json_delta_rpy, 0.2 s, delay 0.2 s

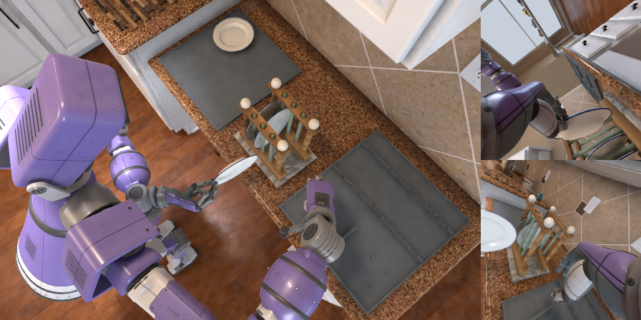R 497 -380 227, 14 10 -98, 79 59 17, 33, tips 15 23 124, 23 71 126, 6 71 125, -10 40 66. L 328 -153 159, 100 -5 0, 5 100 -1, 0, tips 14 -37 123, 24 -48 125, 6 -51 125, -10 -43 56. Base. Camera 249 -430 1118, 19 27 -94, 74 -67 -5

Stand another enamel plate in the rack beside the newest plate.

{"right": {"grip": 0.35}, "left": {"position": {"x": 20.8, "y": -2.4, "z": 1.6}, "rotation": {"roll": -2.6, "pitch": 0.0, "yaw": 2.4}}}
